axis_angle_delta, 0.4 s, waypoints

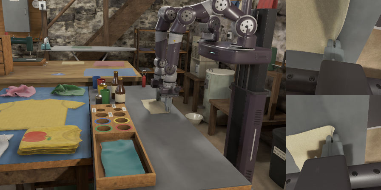R 390 -103 14, 0 0 -100, -100 -1 0, 2. L 388 87 14, 0 1 -100, -100 0 0, 2. Base. Camera 814 1395 486, -20 -94 -28, -98 20 3

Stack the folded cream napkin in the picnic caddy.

right position: 1.0 0.1 2.2; rotation: -0.19 -0.98 -0.09 0.1; gripper: 0.0
left position: 0.8 0.0 2.2; gripper: 0.1
base: 0.0 0.0 0.0
